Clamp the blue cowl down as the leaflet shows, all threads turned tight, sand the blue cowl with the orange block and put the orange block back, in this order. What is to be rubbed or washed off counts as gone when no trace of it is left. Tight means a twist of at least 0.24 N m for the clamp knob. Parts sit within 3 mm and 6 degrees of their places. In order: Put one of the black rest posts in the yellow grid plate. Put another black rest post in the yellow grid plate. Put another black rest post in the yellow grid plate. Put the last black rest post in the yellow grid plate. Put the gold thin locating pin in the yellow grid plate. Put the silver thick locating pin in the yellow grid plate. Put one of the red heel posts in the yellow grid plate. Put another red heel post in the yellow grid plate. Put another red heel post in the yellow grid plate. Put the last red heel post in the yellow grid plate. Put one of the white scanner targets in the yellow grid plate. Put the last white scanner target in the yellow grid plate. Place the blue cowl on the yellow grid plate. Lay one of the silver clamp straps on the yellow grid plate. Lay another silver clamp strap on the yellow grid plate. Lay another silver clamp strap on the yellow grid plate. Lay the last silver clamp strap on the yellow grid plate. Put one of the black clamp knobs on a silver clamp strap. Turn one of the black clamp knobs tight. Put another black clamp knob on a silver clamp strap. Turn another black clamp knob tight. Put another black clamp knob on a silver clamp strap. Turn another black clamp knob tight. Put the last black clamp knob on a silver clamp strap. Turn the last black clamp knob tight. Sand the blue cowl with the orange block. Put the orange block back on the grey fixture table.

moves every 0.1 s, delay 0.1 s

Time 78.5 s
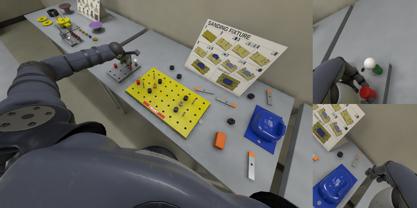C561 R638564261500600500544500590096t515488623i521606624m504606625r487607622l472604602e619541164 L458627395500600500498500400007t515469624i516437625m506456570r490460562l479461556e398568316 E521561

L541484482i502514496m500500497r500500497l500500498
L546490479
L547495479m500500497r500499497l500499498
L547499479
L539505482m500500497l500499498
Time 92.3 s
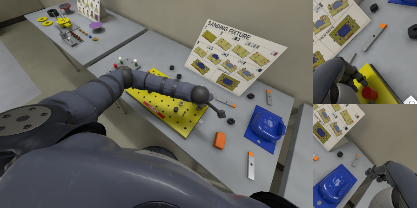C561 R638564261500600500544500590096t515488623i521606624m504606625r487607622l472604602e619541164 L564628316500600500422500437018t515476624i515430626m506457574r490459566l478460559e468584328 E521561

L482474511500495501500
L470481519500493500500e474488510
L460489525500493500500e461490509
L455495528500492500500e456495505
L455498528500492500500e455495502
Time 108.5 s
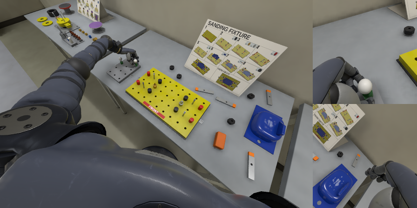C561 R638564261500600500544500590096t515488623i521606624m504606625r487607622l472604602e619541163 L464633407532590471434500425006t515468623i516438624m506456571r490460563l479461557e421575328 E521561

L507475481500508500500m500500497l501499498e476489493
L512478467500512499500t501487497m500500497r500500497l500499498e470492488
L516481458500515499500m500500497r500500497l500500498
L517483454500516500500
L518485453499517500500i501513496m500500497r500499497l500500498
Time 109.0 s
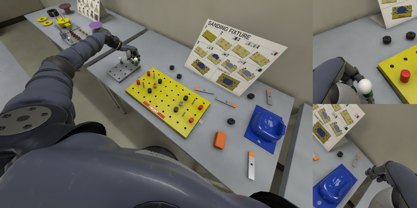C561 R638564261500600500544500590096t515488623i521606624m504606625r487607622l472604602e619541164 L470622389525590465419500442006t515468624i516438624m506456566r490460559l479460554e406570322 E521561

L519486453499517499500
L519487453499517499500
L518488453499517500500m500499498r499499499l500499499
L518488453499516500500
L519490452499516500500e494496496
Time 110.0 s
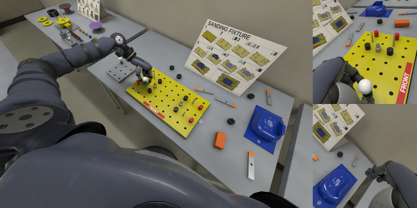C561 R638564261500600500544500590096t515488623i521606624m504606625r487607622l472604602e619541164 L490614336499590457400500501006t515468624i515438624m507455563r490457556l478458551e399569317 E521561

L511533474499515500500
L506533486499511500500
L502527495500507500500
L500515498
L500504499
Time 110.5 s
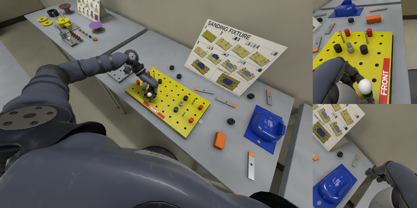C561 R638564261500600500544500590096t515488623i521606624m504606625r487607622l472604602e619541163 L492629328491590457402500519006t515468624i515438624m507455563r490457556l478458551e405577319 E521561

hold
hold
L500500501
L500502501
L500503500
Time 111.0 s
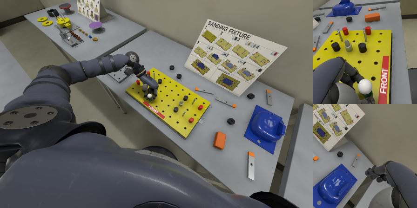C561 R638564261500600500544500590096t515488623i521606624m504606625r487607622l472604602e619541164 L492629329491590457402500519006t515468624i515438624m507455563r490457556l478458551e405577319 E521561

L500505500
L500505500
L500505500
L500505500
hold
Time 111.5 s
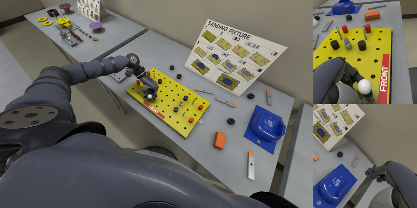C561 R638564261500600500544500590096t515488623i521606624m504606625r487607622l472604602e619541164 L492632329491590457402499519006t515468624i515438624m507455563r490457556l478458551e406578319 E521561

hold
hold
L500503500
L500506500t501490497i502509497
Lt500497499i500503499
L500501500t500501500i500499500
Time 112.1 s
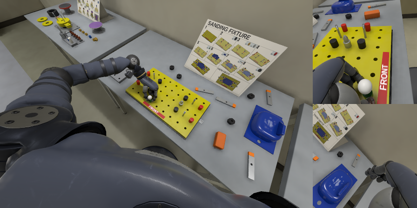C561 R638564261500600500544500590096t515488623i521606624m504606625r487607622l472604602e619541164 L492634329491590457402499519007t515468624i516438624m507455563r490457556l478458551e406579318 E521561

Lt500502500i500498500
Lt500503500i500497500
Lt500504500i500496500
Lt500507500i500494500m500501505r500502504l500502503
Li500495501m500501506r500501504l500501503
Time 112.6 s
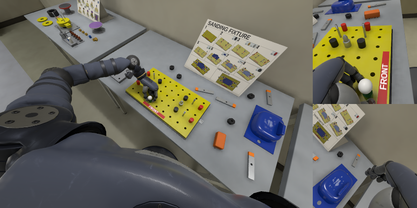C561 R638564261500600500544500590096t515488623i521606624m504606625r487607622l472604602e619541164 L492634329491590457402500519013t515472624i515434625m507455563r490457556l478458551e406579318 E521561

L500500500m500500506r500502507l501502506
Lm500500506l501501503
Li500499500m500500506r500500504
Lm500500502r500500502l500500502
L500499500m500500502r500500502
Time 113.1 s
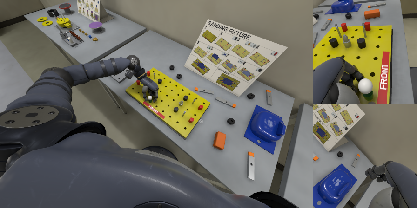C561 R638564261500600500544500590096t515488623i521606624m504606625r487607622l472604602e619541164 L492634329491590457402500519019t515477624i515429625m507456573r490459563l479460556e406579318 E521561

hold
L500497500r500500502l500500502
L500487500
L500477500
L500472500
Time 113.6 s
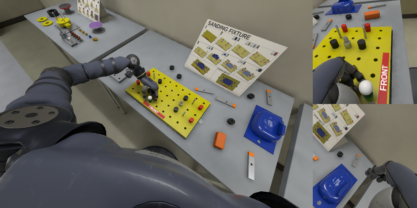C561 R638564261500600500544500590096t515488623i521606624m504606625r487607622l472604602e619541164 L493628329491590457402500519020t515477624i515429625m507456574r490459566l478460559e405577319 E521561

L499471501e496486503
L495472507500496500500
L490476514500491500500
L482483525499487499500l501501500
L475489535499483499500
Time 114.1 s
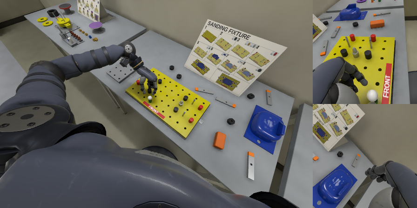C561 R638565261500600500544500590096t515488623i521606624m504606625r487607622l472604602e619541164 L488615335497590456400500507020t515477624i515429625m507456574r490459566l478461560e400570318 E521561

L472494539500482500500
L471498540500482501500
L472499540500482500500
L472500539500482500500
L472501539500482500500
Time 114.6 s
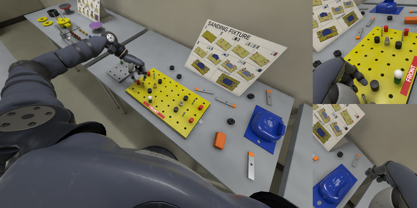C561 R638565261500600500544500590096t515488623i521606624m504606625r487607622l472604602e619541164 L475613355511590457403500475020t515477624i515429625m507456574r490459566l479461560e393567313 E521561

L472501539501482500500e495494497
L472501540501481501500e497494499
L472501539500481501500e499497500
L472502539500482500500e501499501
L473502539501482500500
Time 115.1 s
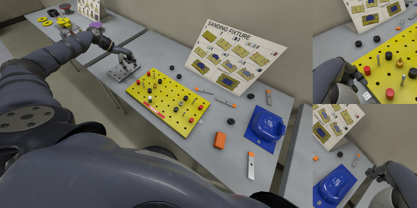C561 R638564261500600500544500590096t515488623i521606624m504606625r487607622l472604602e619541164 L458614380527590464420500440020t515477624i515429625m507456574r490459566l479461560e393564313 E521561

L473503538501482501500
L473503538500482501500
L473504539500482500500
L473506539501482500500
L474510537501482500500
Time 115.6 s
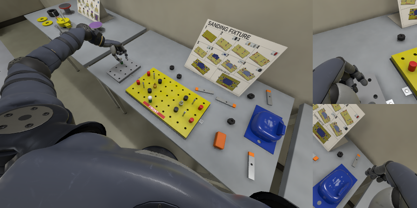C561 R638564261500600500544500590096t515488623i521606624m504606625r487607622l472604602e619541164 L445615400536590474442500418020t515477624i515429625m507456574r490459566l479461560e398566317 E521561

L476513534500483501500
L484517523500487501500
L492519512501491501500
L497513504
L499504501
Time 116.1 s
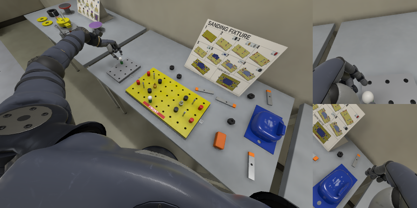C561 R638564261500600500544500590096t515488623i521606624m504606625r487607622l472604602e619541164 L436624413541590484464500407020t515477624i515429625m507456574r490459566l479461560e404569321 E521561

hold
hold
hold
hold
L500509499
L500519499
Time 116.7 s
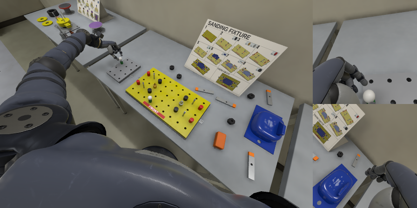C561 R638564261500600500544500590096t515488623i521606624m504606625r487607622l472604602e619541164 L436627413540590484464500407020t515477624i515429625m507456574r490459566l479461560e404570321 E521561

L501522500
L501520500t500497500i500504500
L500516500
L500510500t500497500i500505500
L500504500t499500500i500501500
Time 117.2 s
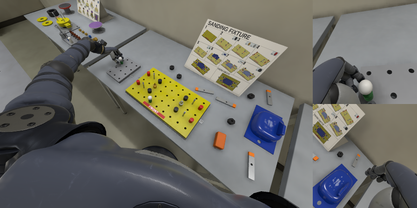C561 R638564261500600500544500590096t515488623i521606624m504606625r487607622l472604602e619541164 L436635413541590484464500407015t515475624i516432625m507456574r490459566l479461560e409575322 E521561

Lt500495499i500506498m500500499r500500499l500499499
L500500500t500501500i500501499m500500501l500499500
Lt500495499i500506499m500500499r500500498l500500499
Lt500500501i500499501m500500501r500501500l500500501
Lt500491501i500506501
Lt500498500i500501500l500500501
Lt501490497i501510497m500500497r500499498l500500498
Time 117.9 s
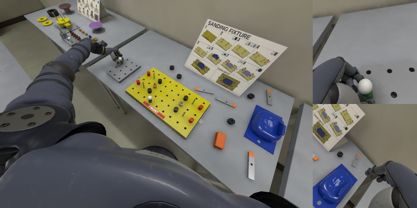C561 R638564261500600500544500590096t515488623i521606624m504606625r487607622l472604602e619541164 L436635413540590484464500407007t515469625i515437626m507456574r490460566l479461560e409575322 E521561

Lt501486495i502514495r500500497l501500497
L500498500
L501487499m500500497r500500497l501499497e492491499
L502474498500501500500i502513496m500500497r500500497e486485497
L508464494500503500500m500500497l500500498
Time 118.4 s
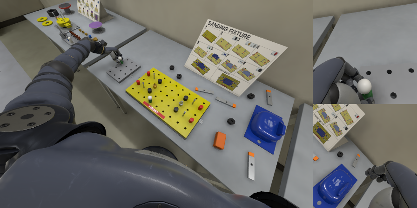C561 R638565261500600500544500590096t515488623i521606624m504606625r487607622l472604602e619541163 L436630412540590484463500407006t515468624i516439625m507456569r490460561l479460555e406571321 E521561

L517461489500505499500t502486496m500500497r500500497l500500498
L529468482500506500500
L539478476500506500500m500500497r500499497l500499498
L544486473500506500500
L545491472499507499500m500500497l500499498e493494495
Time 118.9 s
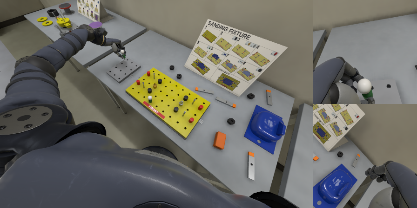C561 R638564261500600500544500590096t515488623i521606624m504606625r487607622l472604602e619541164 L451615403539590481455500411006t515468624i515439625m507456566r491460558l479459553e396565316 E521561

L546495471499507499500r499499499
L545497472500506500500
L545499471500506500500m499499499r499499499l500499499
L546500471500507499500
L546501471500507499500
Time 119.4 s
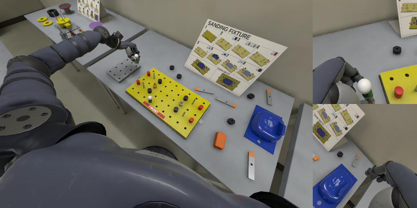C561 R638564261500600500544500590096t515488623i521606624m504606625r487607622l472604602e619541164 L476613387536590476444500417006t515468624i515439625m507456563r490458556l478458551e397565316 E521561

L546501472500506500500r500498499e511501509
L546501472499506500500e513502510
L545501472500506500500e515503511
L545502471500507500500
L546502471500507499500
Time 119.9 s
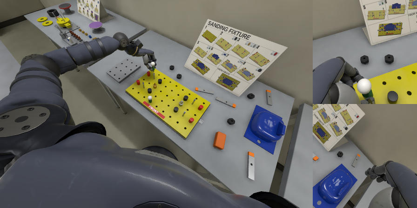C561 R638564261500600500544500590096t515488623i521606624m504606625r487607622l472604602e619541164 L504614369532590471433500425006t515468624i515439625m506455563r490457555l478458551e404567322 E521561

L546503471500506499500
L545503471500506500500
L545503472500506500500
L546504472500506500500e532506513
L546504471500506500500e534506512
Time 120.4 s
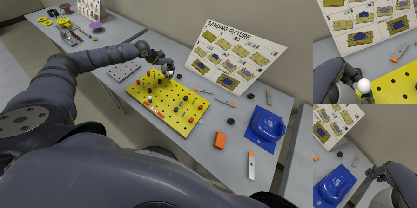C561 R638564261500600500544500590096t515488623i521606624m504606625r487607622l472604602e619541164 L526616355529590467426500433006t515468624i515439625m506455563r490457555l478458551e420572329 E521561

L545504471500506500500e536508510
L545505471500506500500e538509508
L545505472500506500500e541507507
L545506472500506500500
L545507472500506499500
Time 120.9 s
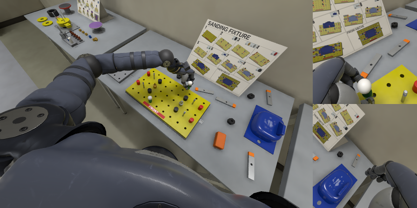C561 R638564261500600500544500590096t515488623i521606624m504606625r487607622l472604602e619541164 L554619337524590464418499443006t515468624i515439625m506455563r490457555l478458551e442576333 E521561

L543511472500506499500
L540514475500506500500
L527518483501504500500
L514519491501502499500
L504513496500501499500
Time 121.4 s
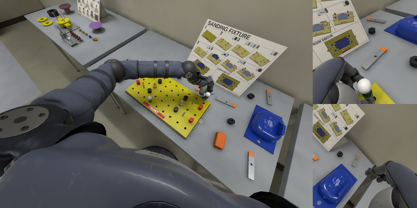C561 R638565261500600500544500590096t515488623i521606624m504606625r487607622l472604602e619541164 L571627326521590462413500451006t515468624i515439625m506455563r490457555l478458551e459582331 E521561

hold
hold
hold
hold
L500501501
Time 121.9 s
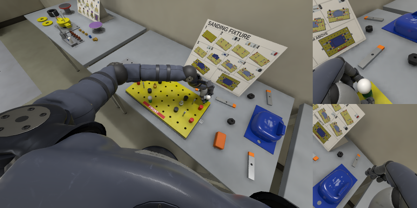C561 R638564261500600500544500590096t515488623i521606624m504606625r487607622l472604602e619541164 L572629325522590462413500451006t515468624i515439625m506455563r490457555l478458551e459583330 E521561

L500503501
L500504500
L500505500
L500505500e501498501
L500504500e501498501
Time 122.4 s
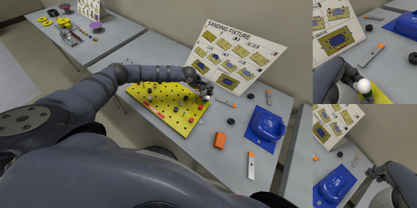C561 R638564261500600500544500590096t515488623i521606624m504606625r487607622l472604602e619541164 L572632325522590461413500452006t515468624i515439625m506455563r490457555l478458551e460583330 E521561

hold
hold
hold
E493497
E470487
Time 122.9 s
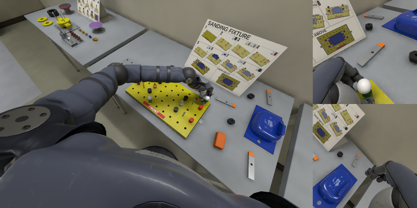C561 R638564262500600500543500590096t515488623i521606624m504606625r487607622l472604602e620541164 L572632326522590462413500451006t515468624i515439625m506455563r490457555l478458551e459583330 E521561

E438473
L499500500 E409460
Lt500487496 E394453
E399456
E424467
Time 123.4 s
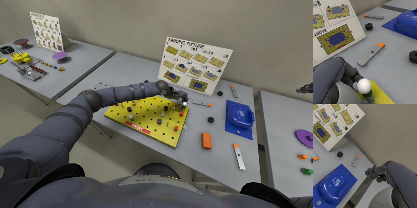C551 R616568310500600500505500600096t515488623i521606624m504606625r487607622l472604602e636544212 L530636343535590473438500421006t515468624i515439625m506455563r490457555l478458551e425587303 E498551

L500500500
hold
hold
hold
hold
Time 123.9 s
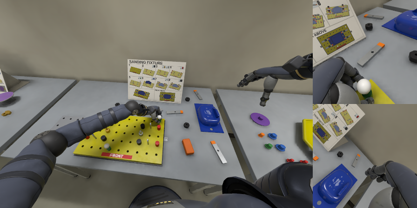C546 R597570330500600500485500599096t515488623i521606624m504606625r487607622l472604602e637546239 L506638345540590481456500410006t514468624i515439625m506455563r490457555l478458551e411589285 E486546

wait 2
Rt500499500i500501500
Rt500494498i500507497m500504498r500502499
Rt500486492i500514492m500512493r500508496l500504497
Rt502481488i500520487m500517488r500516490l499511492 Lt502487496
Rt501482486i500519486m500516488r500518487l499515488
Rt498489491r500512490l498516486
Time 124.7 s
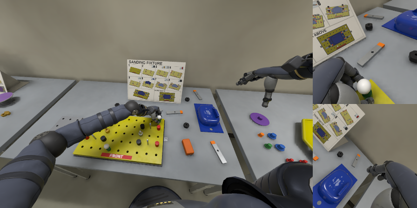C546 R597570330500600500485500599096t516469612i521623614m504622615r487621613l471613596e637546239 L506638345540590481456500410006t515468624i515439625m506455563r490457555l478458551e411589285 E486546

Rt499495495i500506493m500508493r500507494
Rt499498497m500505496r500506495
Rl499504495
R499501501500502500500t500502502i500498502m500499501r500500501l500501498 L500501500
R498502505500507500500t500507505i500495503m500497502r500498502 L500505500
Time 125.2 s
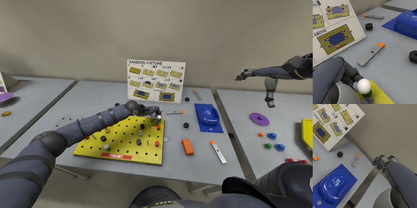C546 R597570330500600500486500599096t515464606i521629607m504630608r487630605l470623586e637546239 L506638345540590481456500410006t515468624i515439625m506455563r490457555l478458551e411589285 E486546

R498506509500512500500t500501501i500499500m501500500 L500506500t501493498i501508498
R497512511500516500500t500507504i500496502m500498501 L500504500t500499500i500501500
R496516511500517500500t500499500i500501500m500501500 Lt500501500i500499500
R497518510500518500500t500505504i500498502m500498501 L500499500t500503500i500498500
R497519510500518500500t500509506i500495503m500497502 Lt500503500i500496500
